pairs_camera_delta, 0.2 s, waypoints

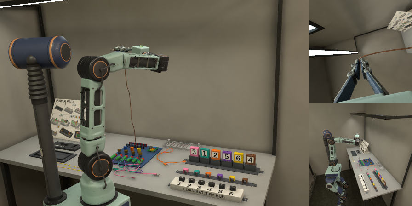R -179 -260 1522, -74 -29 61, -7 93 36, 6. Base. Camera 1644, -6 -96 -26

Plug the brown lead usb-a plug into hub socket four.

position x=+0 y=+0 z=+0 grip=-6 | base forward=+0 left=+0 turn_left=+0.0
